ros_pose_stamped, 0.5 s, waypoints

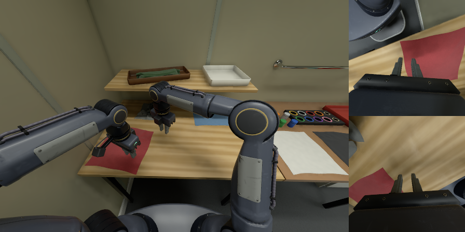R 452 52 93, 0 -1 -100, -59 -81 1, 24. L 312 184 106, 0 0 -100, 46 89 0, 24. Base. Head 0 42. Camera 55 0 549, 74 0 -67, 0 -100 0
right_pose: {position: {x: 0.4523, y: 0.0522, z: 0.0931}, orientation: {x: 0.951, y: -0.308, z: -0.002, w: 0.003}}
right_gripper: {position: 0.0238}
left_pose: {position: {x: 0.3119, y: 0.1840, z: 0.1064}, orientation: {x: -0.235, y: -0.972, z: 0.000, w: 0.001}}
left_gripper: {position: 0.0237}
base: {forward: 0.0000, left: 0.0000, turn_left: 0.000}
head: {pan: -0.001, tilt: 0.735}

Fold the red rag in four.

right_pose: {position: {x: 0.4934, y: 0.1196, z: 0.0422}, orientation: {x: 0.989, y: -0.151, z: -0.001, w: 0.002}}
left_pose: {position: {x: 0.2808, y: 0.1807, z: 0.0456}, orientation: {x: -0.106, y: -0.994, z: -0.001, w: 0.001}}
base: {forward: 0.0004, left: 0.0003, turn_left: 0.000}
head: {pan: -0.001, tilt: 0.736}
